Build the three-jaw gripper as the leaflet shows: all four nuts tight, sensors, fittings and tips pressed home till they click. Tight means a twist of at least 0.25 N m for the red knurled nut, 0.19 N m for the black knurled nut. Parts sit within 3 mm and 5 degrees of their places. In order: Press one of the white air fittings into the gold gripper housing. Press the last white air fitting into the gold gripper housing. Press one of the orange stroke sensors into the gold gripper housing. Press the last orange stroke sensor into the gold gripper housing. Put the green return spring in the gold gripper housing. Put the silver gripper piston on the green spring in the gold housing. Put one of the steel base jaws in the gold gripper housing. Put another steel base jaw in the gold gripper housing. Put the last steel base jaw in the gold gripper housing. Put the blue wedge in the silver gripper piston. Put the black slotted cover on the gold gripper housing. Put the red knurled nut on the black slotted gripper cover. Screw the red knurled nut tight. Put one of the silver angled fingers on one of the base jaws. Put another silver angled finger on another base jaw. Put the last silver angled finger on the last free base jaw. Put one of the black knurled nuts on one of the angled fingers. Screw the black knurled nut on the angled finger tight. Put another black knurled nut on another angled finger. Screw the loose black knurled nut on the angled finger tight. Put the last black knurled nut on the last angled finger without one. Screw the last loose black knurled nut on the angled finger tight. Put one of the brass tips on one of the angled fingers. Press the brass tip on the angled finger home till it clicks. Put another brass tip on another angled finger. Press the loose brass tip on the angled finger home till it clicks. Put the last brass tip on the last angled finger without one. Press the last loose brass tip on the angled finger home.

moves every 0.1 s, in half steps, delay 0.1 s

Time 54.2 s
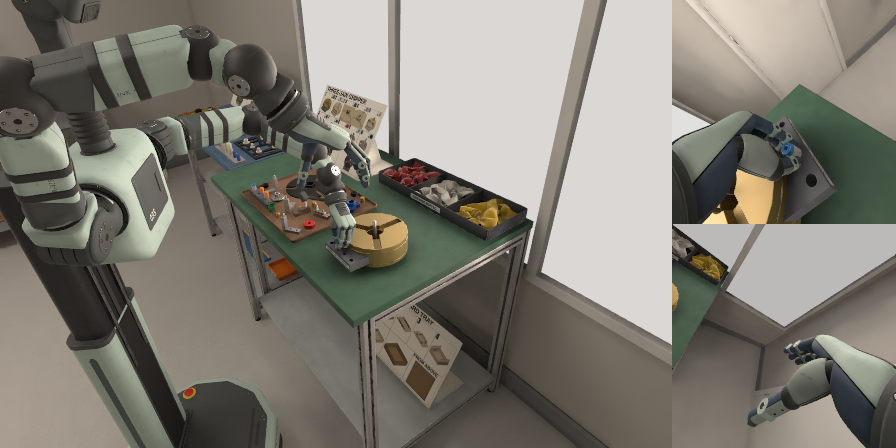C532 R493570400500600500600500505081t513490603i518589604m503589605r489590602e402524378 L491671495486598488447503585007t512475604i520454606m505456605r491464547e432596555

Lt500497499i500503499
Lt500501500i500499500m500499500
hold
Lt500501500i499499500m500498500
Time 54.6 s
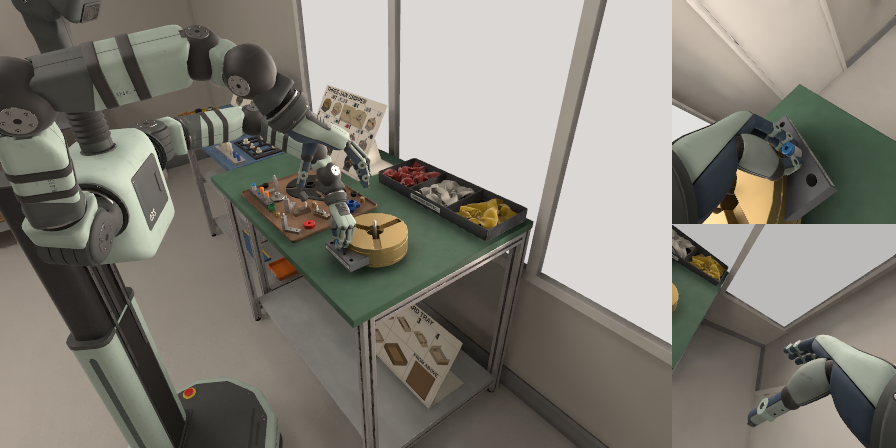C532 R493570400500600500600500505081t513490603i518589604m503589605r489590602e402524378 L491670495486598488447503585010t513476605i520452606m505456605r491464547e432596556

Li499499500m500498500
Lt499504499i499497499m500496500
Lt499508499i500489499m500490500r500501503
Lt499509500i500490499m500489501r500502505
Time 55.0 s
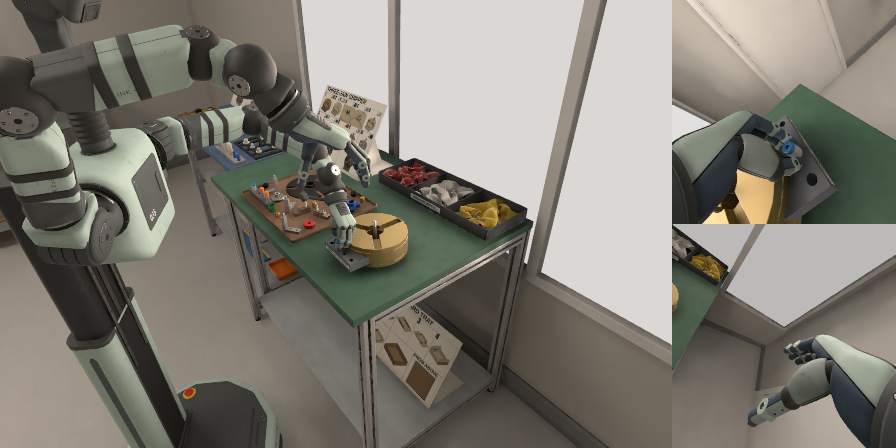C532 R493570400500600500600500505081t513490603i518589604m503589605r489590602e401524378 L491671495486598488447503585012t513477604i519450606m505454604r491464547e432595556

Li501493500m500491501r501502506
Lt500505501i500499500m500495501r500501505
L496496501504500495500m500496500r500500503
L494494500509500491500t501497500m500498500r500500502
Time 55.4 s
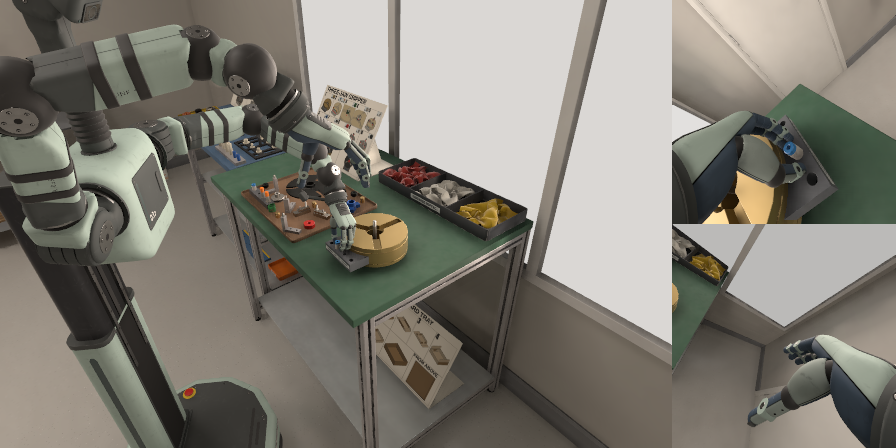C532 R493570400500600500600500505081t513490603i518589604m503589605r489590602e401524378 L491670495486598488447503585030t512485604i520441606m505444605r492466553e432595556

L494490498513500487500t501493500i500502500m500501500
L492488497513500485500t501488498i500504499m500504499r500500499
L492490497511500485500t500498500i501500500m500501500r500500501
L494492498508500488500t500499500i500499500
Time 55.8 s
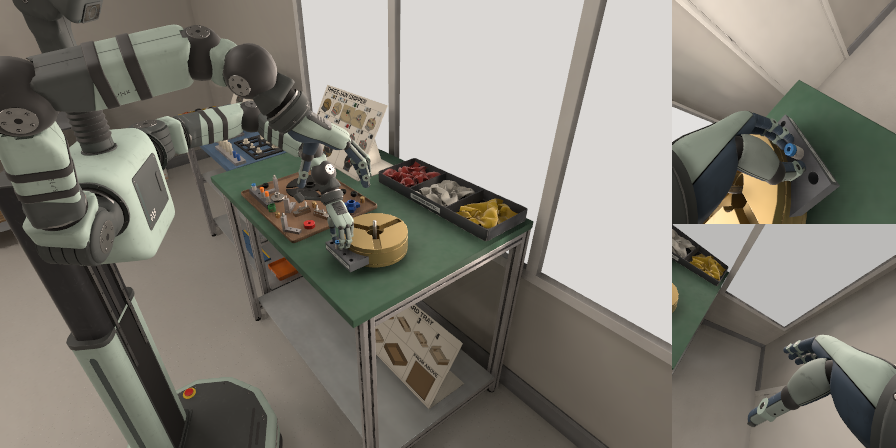C532 R493570400500600500600500505081t513490603i518589604m503589605r489590602e401524378 L490669495496600497447500585021t513478604i520444605m505444605r491466554e430592558

Lm500498501r500500501
Li500499500
hold
hold
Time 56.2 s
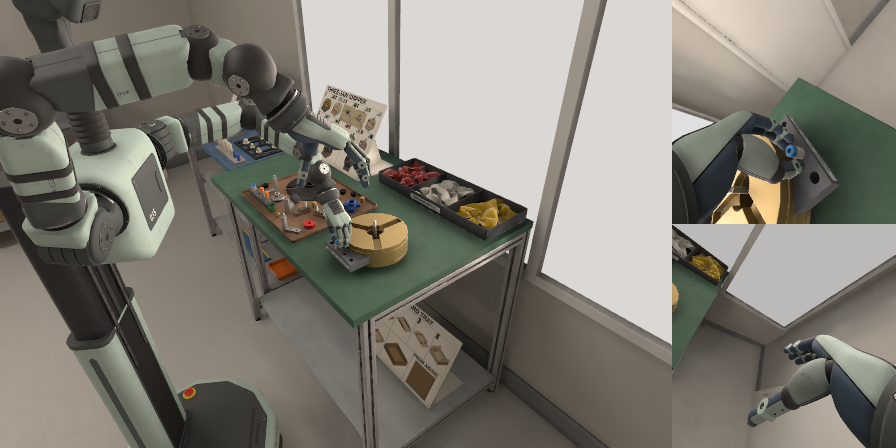C532 R493570400500600500600500505081t513490603i518589604m503589605r489590602e401524378 L490668495500600500447500585024t513479604i520443605m505443605r491466556e430592558

hold
Lm500501500
Lt500496500i500504500m500504500
L496502499503500499500t500495500i500505500m500506500
Li500505500m500506500
Lt500496500i500505500m500506500
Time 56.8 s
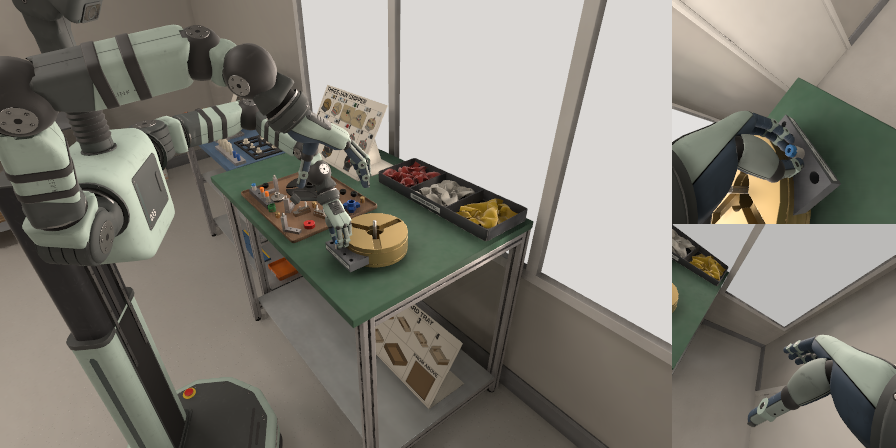C532 R493570400500600500600500505081t513490603i518589604m503589605r489590602e401524378 L490669495500600500447500585019t513477604i520445605m505446606r491466555e430592558

Lt500496500i500505500m500506500
L498498499i500505500m500506500
Lt500501500i500504500m500501499
Lt500494498i499502499m500503498
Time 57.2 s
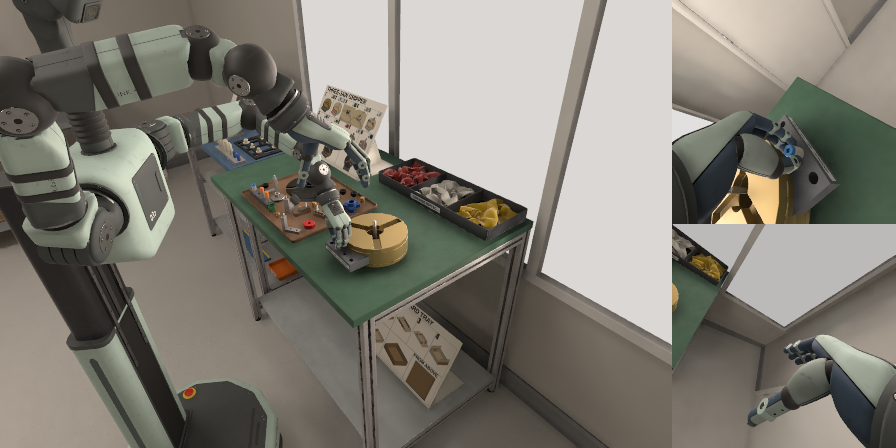C532 R493570400500600500600500505081t513490603i518589604m503589605r489590602e401524378 L490669495500600501447500585011t513474605i520450606m505452606r491466555e430592558

Lt501488496i499504498m500504497r500500498
Lt501484495i499505498m500506497
Lt501488497r500500497
Li499506498
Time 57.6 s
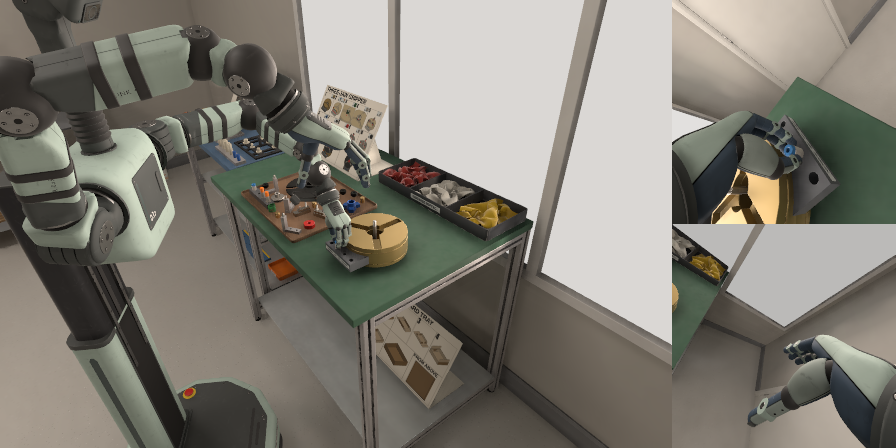C532 R493570400500600500600500505081t513490603i518589604m503589605r489590602e401524378 L490669495500600501447499585009t513473604i520451605m505452605r491466554e430592558

Lr500500498
Lt501488496r500500498
L498504499
L498508499t501487496i498507498r500500498
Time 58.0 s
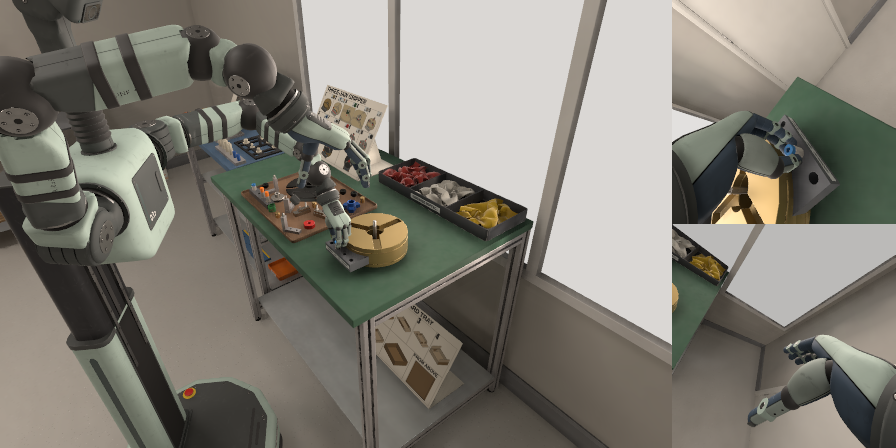C532 R493570400500600500600500505081t513490603i518589604m503589605r489590602e401524378 L490669495500600501447499585009t513473604i520451605m505452605r491466552e430592558

L498510499m499506497r500500498
L498514499t501486495r500499498
L498514499r500499498
hold
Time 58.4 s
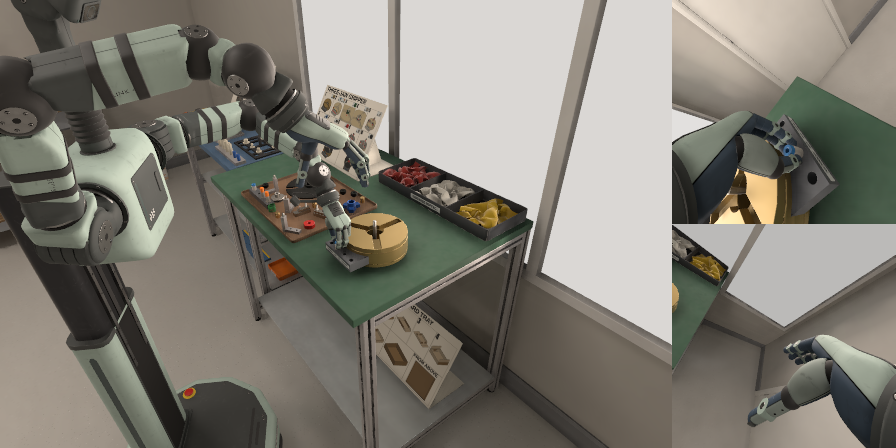C532 R493570400500600500600500505081t513490603i518589604m503589605r489590602e402524378 L490670495501600500447500585008t513473604i520451605m505453604r491466549e431593558

L500500500
Lm500504499r500499499
hold
hold
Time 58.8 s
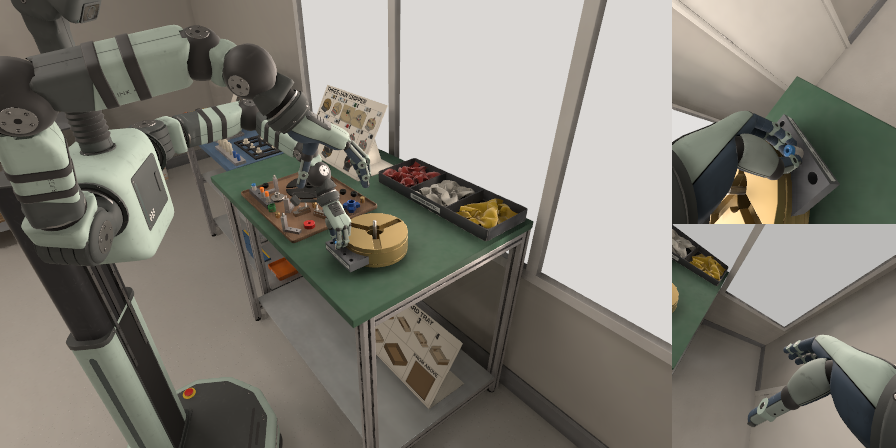C532 R493570400500600500600500505081t513490603i518589604m503589605r489590602e402525378 L490669495500600501447499585008t513473604i520451606m504454604r491465548e431592557

hold
hold
L498498499
L498494499
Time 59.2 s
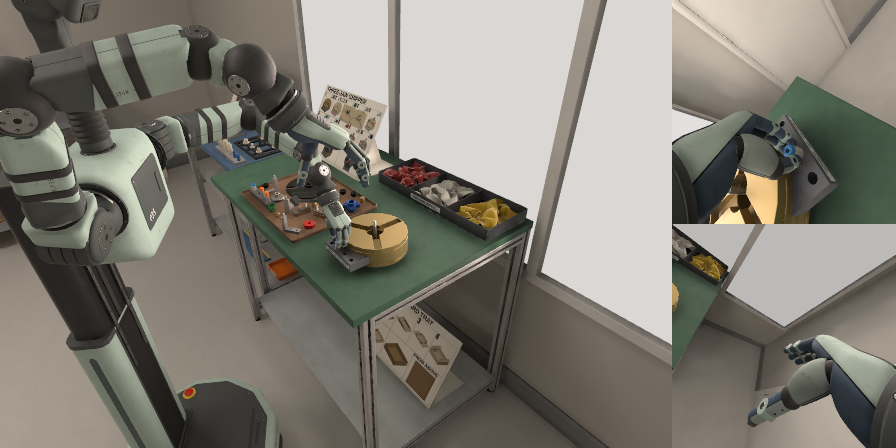C532 R493570400500600500600500505081t513490603i518589604m503589605r489590602e402524378 L490669495500600501447500585008t513473604i520451606m504453605r491464547e431592558

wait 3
Lt500493498i499504499m500502499
Lt500501500i500501500m500501500
Li500499500m500499500
hold
Lt500500499i500499500m500499500
Lt500501500i500498500m500498500
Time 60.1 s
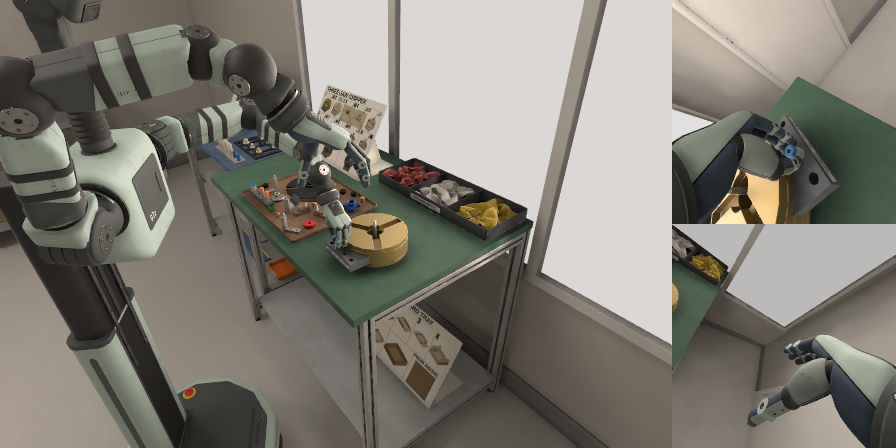C532 R493570400500600500600500505081t513490603i518589604m503589605r489590602e401524378 L490669495500600501447500585012t513475604i520450606m505452605r491464547e431592558

Lt500504500i500495500m500495500
Lt500509500i500491499m500489499r500501504
Lt500507500m500490500
Lt500503500r500501505
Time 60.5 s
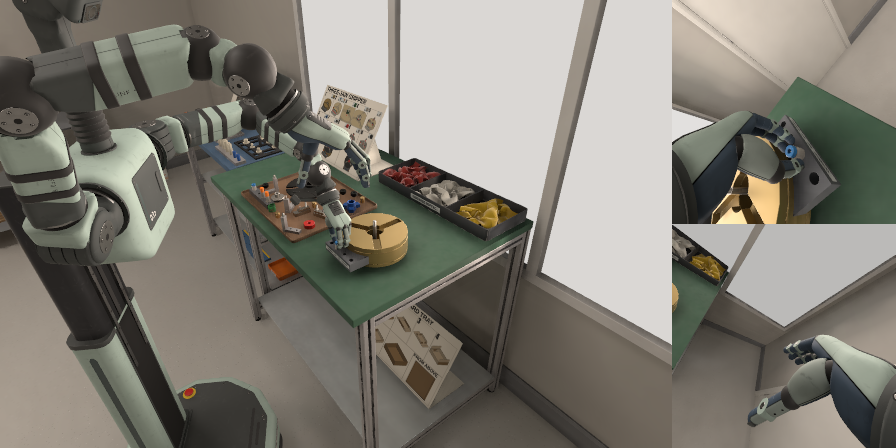C532 R493570400500600500600500505081t513490603i518589604m503589605r489590602e401524378 L490669495500600501447500585027t513482604i520442605m505443605r491465550e431592558

Lt500499500i500498500m501497500r500501505
hold
hold
L498494499r500500501
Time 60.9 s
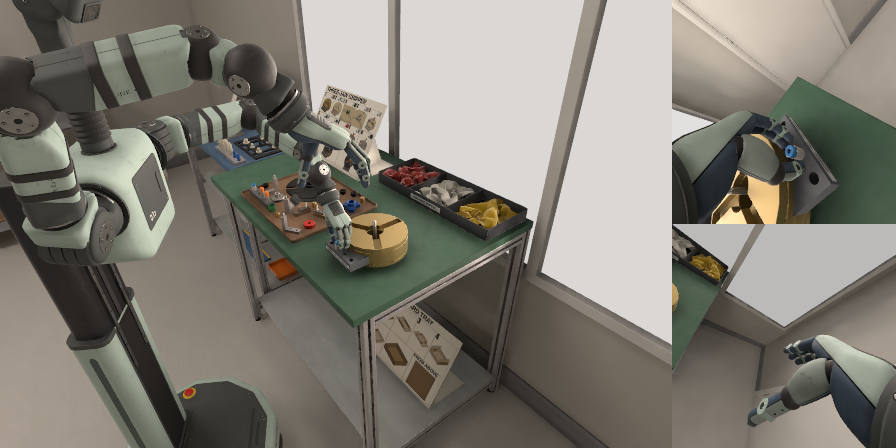C532 R493570400500600500600500505081t513490603i518589604m503589605r489590602e401524378 L490669495500600501447499585029t513481604i520440605m505440605r492466555e431592558

L498488499
L498482499
L497474501
L496468501
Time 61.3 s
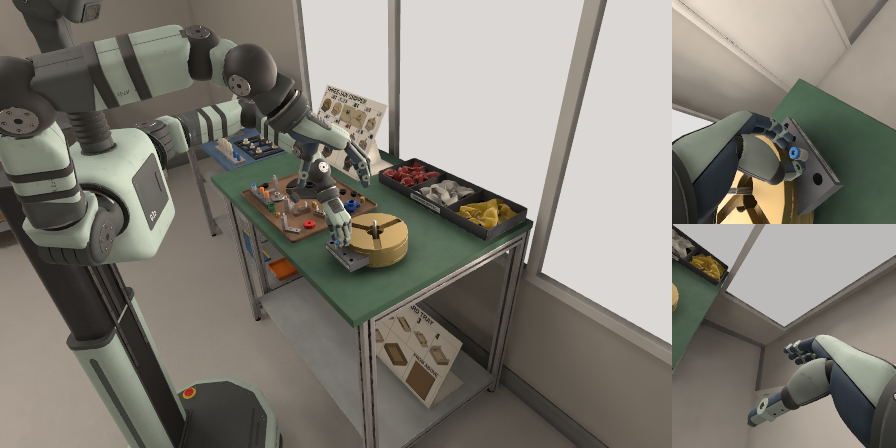C532 R493570400500600500600500505081t513490603i518589604m503589605r489590602e401524378 L490665495500600501447500585028t513481604i520440605m506440605r491466555e430590558

L492464506500496500500
L486464516500490500500
L476472534500482500500
L464482551500472500500
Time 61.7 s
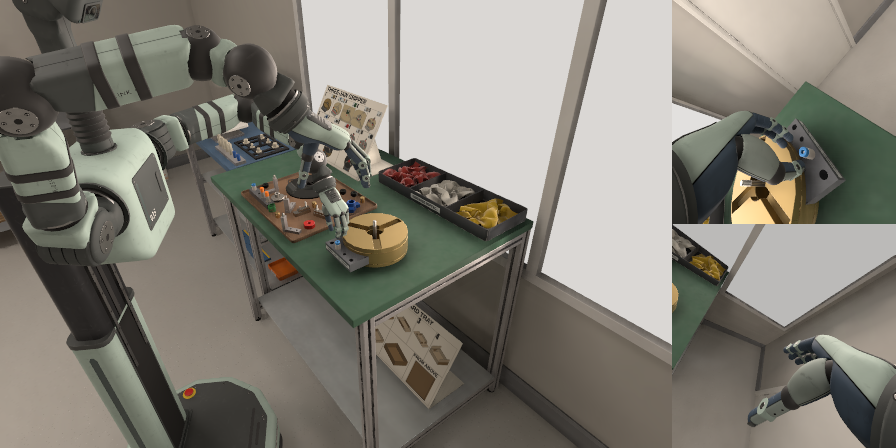C532 R493570400500600500600500505081t513490603i518589604m503589605r489590602e401524378 L488659498500600501443500582028t513481604i520440605m506440605r491466555e428587561

L453488564500462500500
L447490575500456500500
L444492578499454502500e422508552
L444492580497454501500e417510546
